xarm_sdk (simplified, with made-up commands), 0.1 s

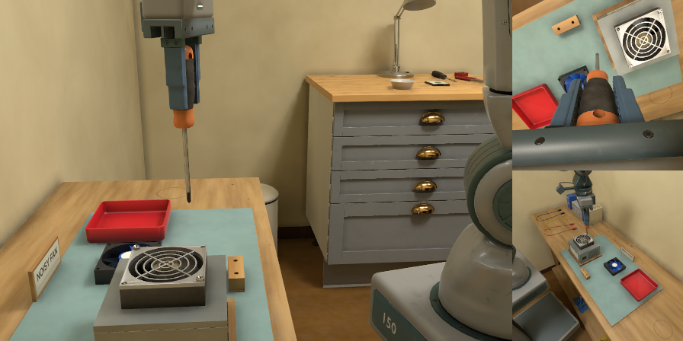R 416 -181 307, 0 -1 -100, 50 86 -1, 32. Camera 504 438 408, -27 -91 -30, -96 28 0
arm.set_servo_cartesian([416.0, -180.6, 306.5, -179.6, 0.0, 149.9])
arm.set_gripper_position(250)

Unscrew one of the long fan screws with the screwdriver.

arm.set_servo_cartesian([446.5, -168.7, 306.4, -179.8, 0.4, 121.4])
arm.set_gripper_position(174)
